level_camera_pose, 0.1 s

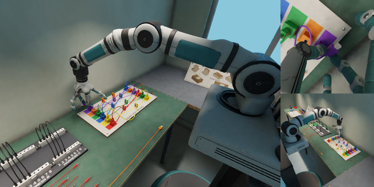R -291 527 696, 0 100 0, -59 0 81, 42, tips 0 -15 147, 74 -24 147, 7 12 148, -34 46 147, -112 -36 129. Base. Camera 1367, 4 54 84, 100 -7 0
R427632424500600500441500581042t500500500i500500500m500500500r500500500l500500500 B500500500

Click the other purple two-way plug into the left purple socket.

R428637424500600500441500581027t500503499m498495498r500501499
